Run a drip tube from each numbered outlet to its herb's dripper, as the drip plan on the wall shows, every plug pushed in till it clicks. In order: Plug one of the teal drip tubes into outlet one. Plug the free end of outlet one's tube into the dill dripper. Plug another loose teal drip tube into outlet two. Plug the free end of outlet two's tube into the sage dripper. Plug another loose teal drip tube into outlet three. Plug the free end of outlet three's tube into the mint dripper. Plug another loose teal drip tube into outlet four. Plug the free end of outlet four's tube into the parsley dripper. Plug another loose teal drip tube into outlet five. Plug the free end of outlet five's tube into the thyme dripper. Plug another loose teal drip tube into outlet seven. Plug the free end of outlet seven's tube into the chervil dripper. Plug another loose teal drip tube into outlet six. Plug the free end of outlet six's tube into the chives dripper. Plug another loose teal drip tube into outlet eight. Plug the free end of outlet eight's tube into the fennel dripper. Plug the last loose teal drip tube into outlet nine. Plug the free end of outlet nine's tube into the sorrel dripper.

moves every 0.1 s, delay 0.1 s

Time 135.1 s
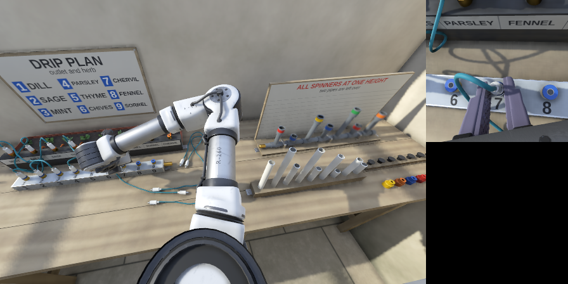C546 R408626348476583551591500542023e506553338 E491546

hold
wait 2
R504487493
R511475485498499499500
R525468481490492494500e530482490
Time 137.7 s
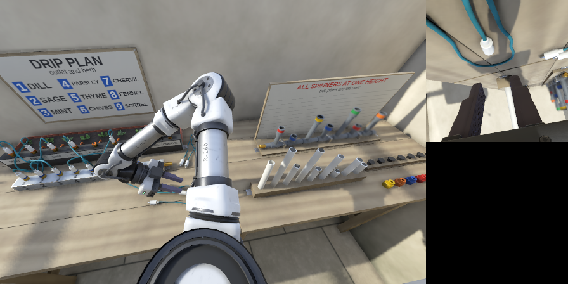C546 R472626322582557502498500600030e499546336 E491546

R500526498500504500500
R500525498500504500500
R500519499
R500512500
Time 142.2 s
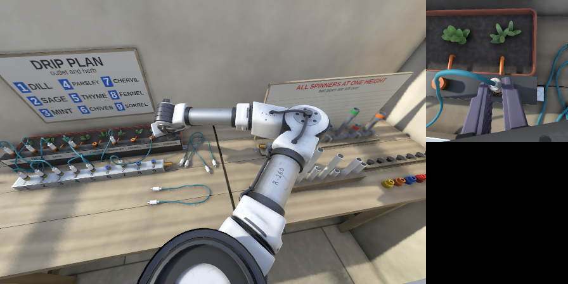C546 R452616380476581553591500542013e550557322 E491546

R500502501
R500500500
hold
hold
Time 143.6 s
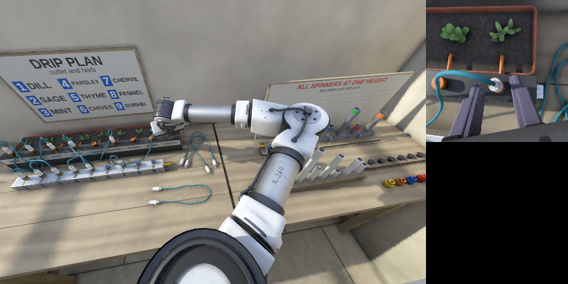C546 R452615379477584550591500542030e550556321 E491546

R503466473490513496500e487471500
R498467466479525494528
R493475461473532494500e463484519
R492487460471534496500e467502521
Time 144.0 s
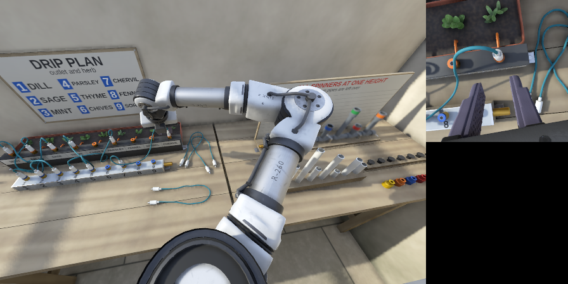C546 R453601367492593536598501518030e545546321 E491546

R492498462470534500500
R492505465470534504500
R493510468471534508500
R493514470473534511500
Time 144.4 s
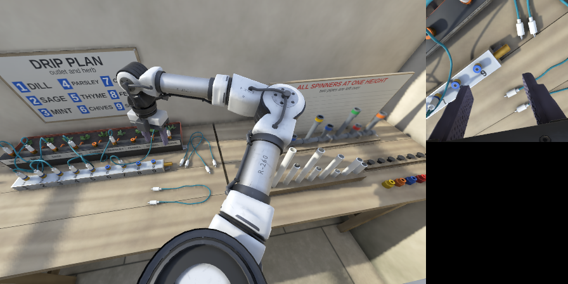C546 R449601351498600496595501468058e536548328 E491546

R494517472475534514500
R494520473477534517500
R494523474480533521500
R494525474482534523500
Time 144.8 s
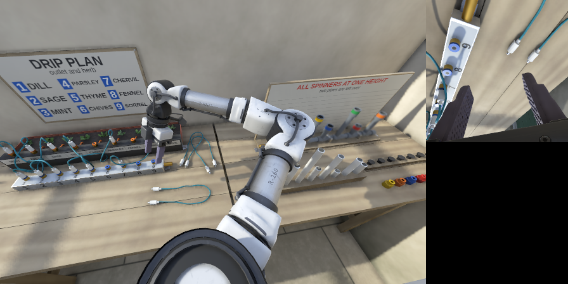C546 R446609339466589470567500426058e546563325 E491546

R495529474486534525500e553558449
R500502501500500500500
hold
hold
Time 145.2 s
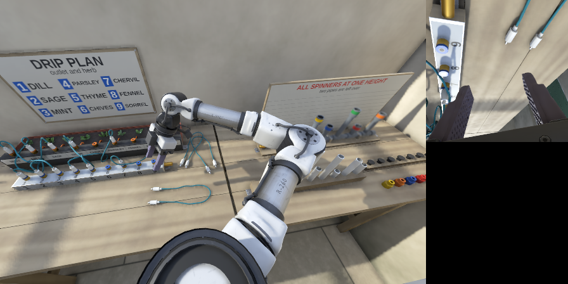C546 R446611337456584470558501418058e554570321 E491546

R500501501499500500500
hold
R500501501500500500500e500498500
Re500490499
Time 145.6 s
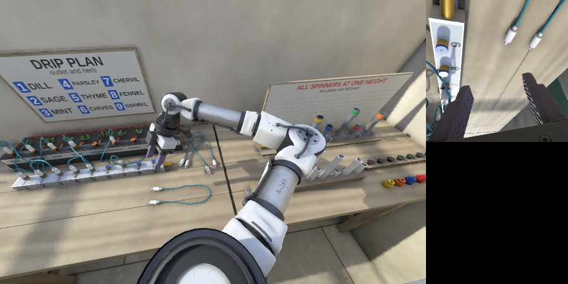C546 R446611337456584470557501418058e554571321 E491546

Re501485498
hold
hold
hold
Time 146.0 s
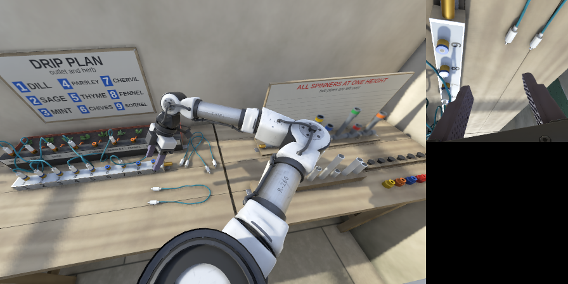C546 R446611337456584470557501418058e554566320 E491546

hold
hold
hold
hold
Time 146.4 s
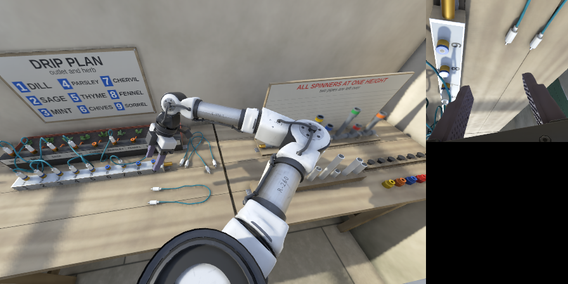C546 R446611337456584470557501418058e554566320 E491546

R500500500
hold
hold
hold
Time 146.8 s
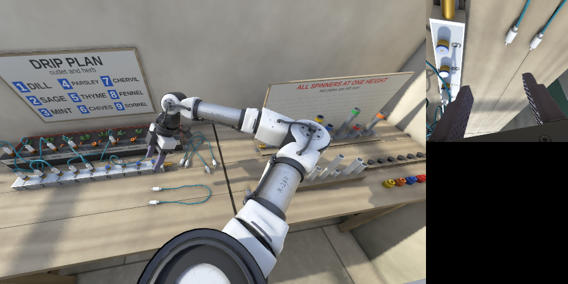C546 R446611337456584470557501418058e554566320 E491546

hold
hold
hold
hold
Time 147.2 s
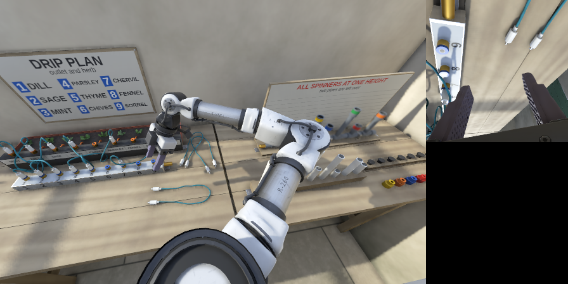C546 R446611337456584470557501418058e554566320 E491546

hold
R500496500e500496500
R500488500e500488500
R500480500e500480500
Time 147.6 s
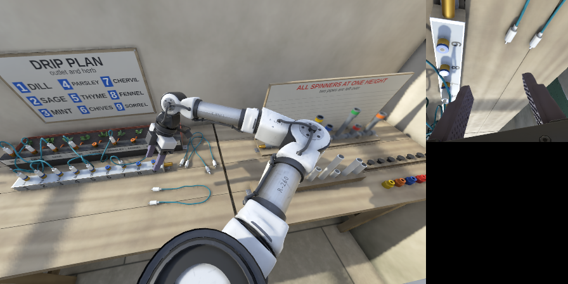C546 R446611337456584470557501418058e554567320 E491546

R500474500e500476500
R500473500e500475500
R500475500e500476500
R500476500e500477500
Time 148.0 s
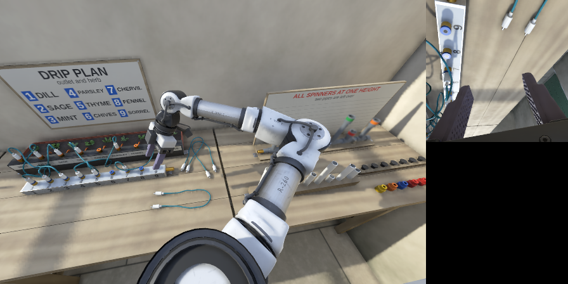C546 R446610337456584470557501418058e554567320 E491546

R500478500e500478500
R500482500e500480500
R500490500e500486500
hold
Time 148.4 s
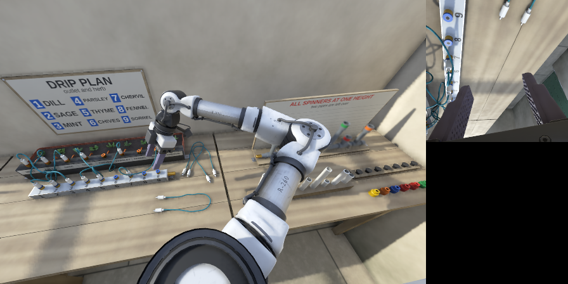C546 R446610337456584470557501418058e554566320 E491546

R500500500
hold
hold
hold
hold
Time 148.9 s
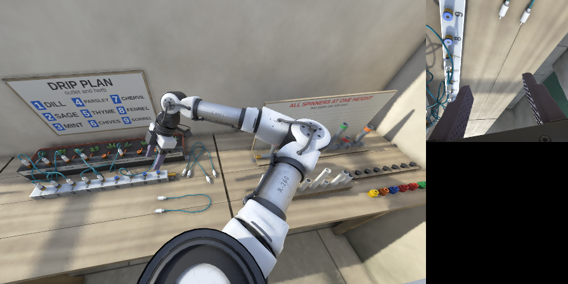C546 R446610337456584470557501418058e554566320 E491546

B500502500
B499508500
B498517500
B498526500
B497532500
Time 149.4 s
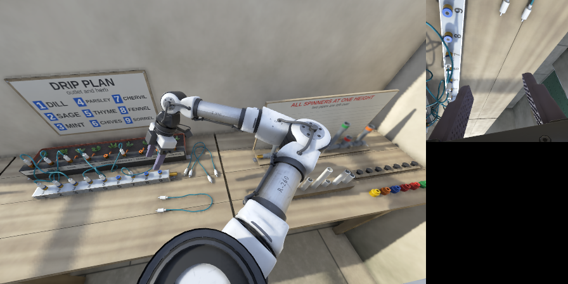C546 R446610337455584470557501418058e554566320 E491546

B497536500
B497537500
B497536500
B497532501
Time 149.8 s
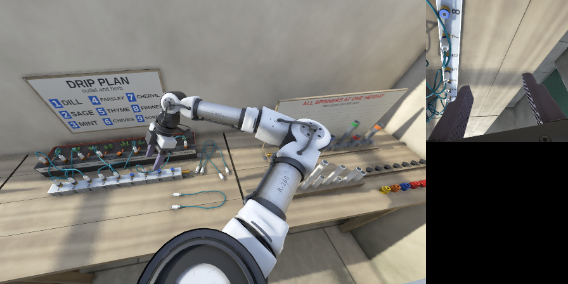C546 R446610337456584470557501418058e552566319 E491546

B497527501
B498519500
B499510499
hold
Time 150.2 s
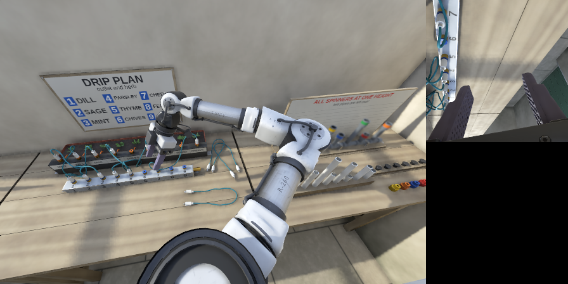C546 R446610337456584470557501418058e555566320 E491546

hold
hold
hold
hold
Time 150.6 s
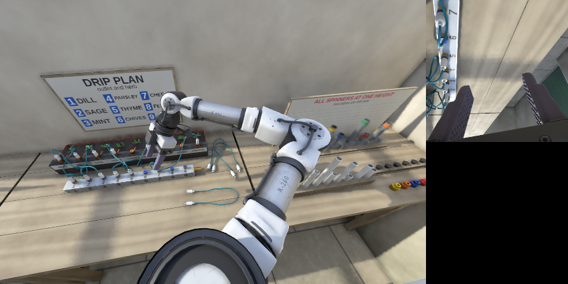C546 R446610337456584470557501418058e554566320 E491546

R509510499498504502500
R518521498497509505500
R527531498495516508500
R532536498494521511500
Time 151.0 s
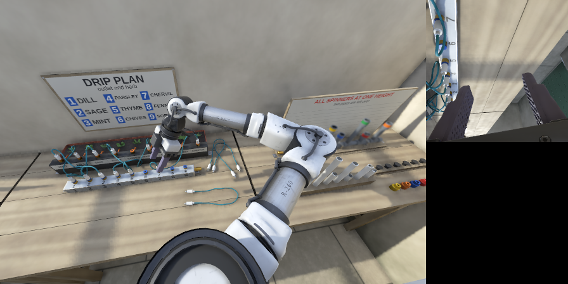C546 R449613336453583470554501416058e559570316 E491546

R534539497494524514500
R534539497495524515500
R532540497496523514500
R529540497498521512500
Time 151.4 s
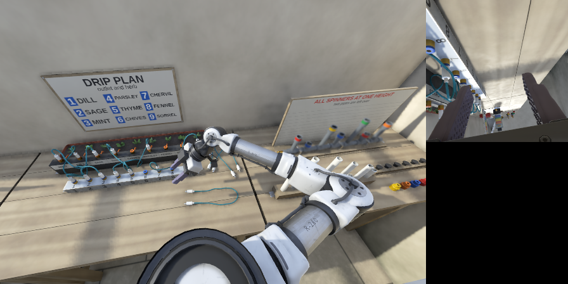C546 R463631335428568485521500402058e577589290 E491546

R520536498499515508500
R510528499500508504500
R504516500
R501506500500500500500
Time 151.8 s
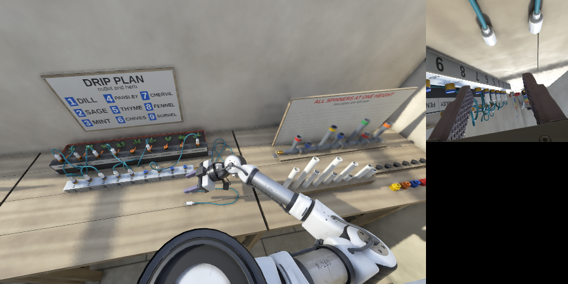C546 R472645334418558501499500400058e581603268 E491546

hold
hold
hold
hold
R501499500
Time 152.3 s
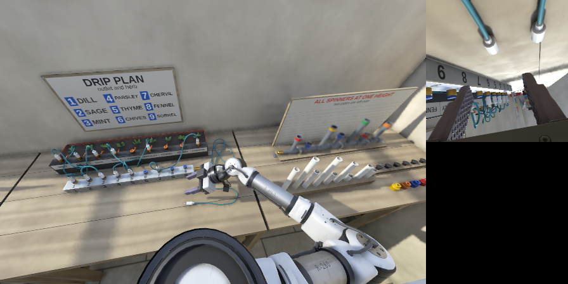C546 R472647334418557501499500400058e580604268 E491546

hold
hold
hold
R502511500500499500474
R504522499500498500500
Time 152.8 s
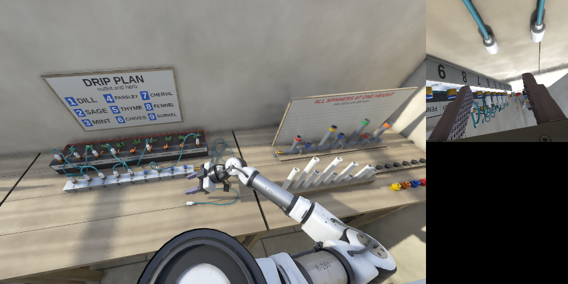C546 R473647334418558501499500400058e581604268 E491546

R504526499500498500500
R502525498500498500500
R501519499
R500511500
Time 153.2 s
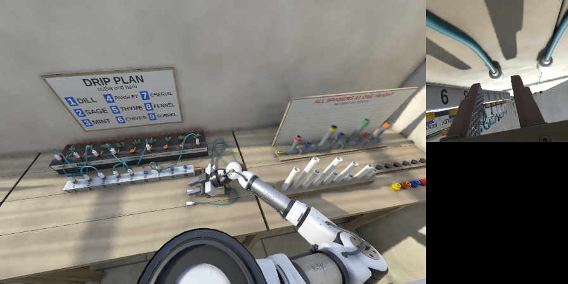C546 R474657333418557499501500400032e579609267 E491546

R500505500
R500505500499500499468
R500505500499500499500
hold
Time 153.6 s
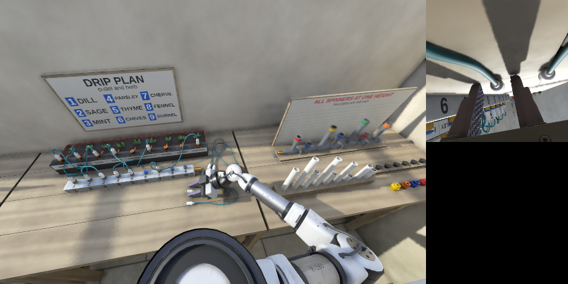C546 R474658334418557499502501400032e578610267 E491546

hold
hold
hold
hold
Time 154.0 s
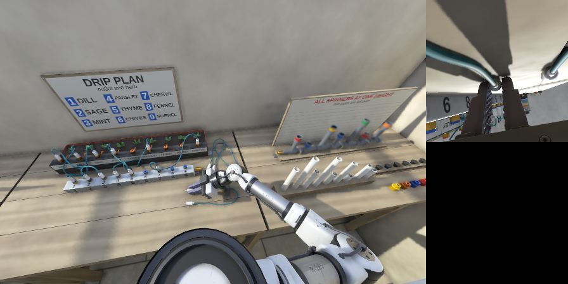C546 R474658334417556500501501400013e578610266 E491546

hold
hold
hold
R497491498499496495500
R493476499499491490500
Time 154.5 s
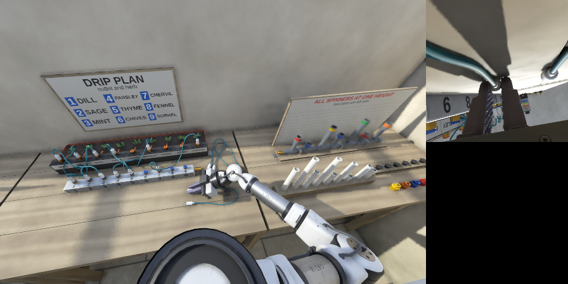C546 R474658334418557499502501400012e578610266 E491546

R485461504502483483500
R476457508505476475500
R469460510509472471500
R467466511512471471500
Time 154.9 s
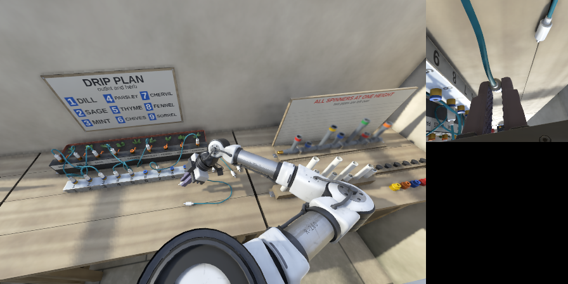C546 R467643336441579482530500404012e576590291 E491546

R465473511515470472500
R463479512519470473500
R461487513522470476500
R460493514524470478500
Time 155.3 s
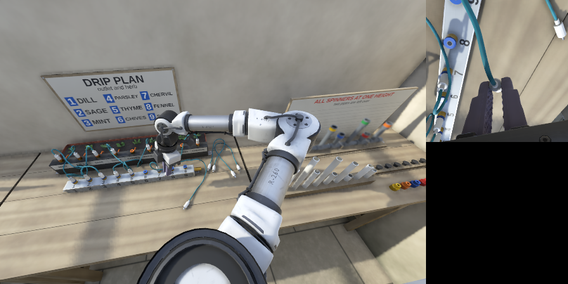C546 R452632341487598488568500427012e549562323 E491546

R458498515527470481500
R456501516529469484500
R454508517530470488500
R455516517529472492500
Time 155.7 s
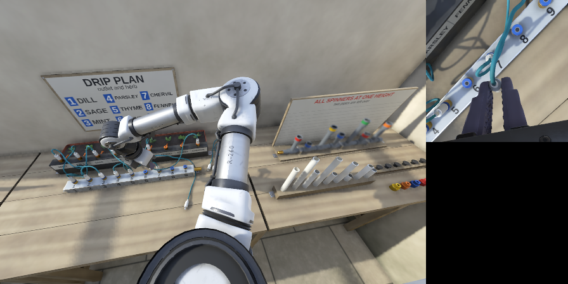C546 R434631348511595528593500464012e516548335 E491546

R470524511522479496500
R487527504513488498500
R497519500505495500500
R500508500501498500500
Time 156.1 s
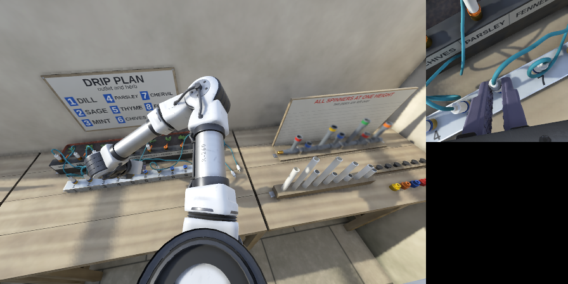C546 R423641352506583555599500489012e496548337 E491546

hold
hold
hold
hold
R501503500499500500500
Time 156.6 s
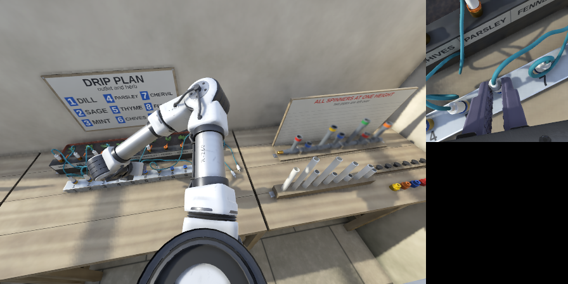C546 R423642352505583555600500490012e496549337 E491546

R501506500498500500500
R501508500
R500508500
R499511500
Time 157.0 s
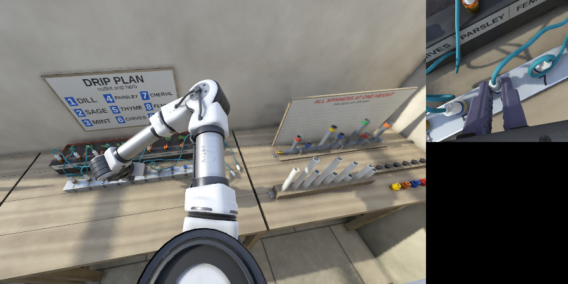C546 R423644352505584554600500490012e496550338 E491546

R500514500
R500518500
R501522500
R501519500
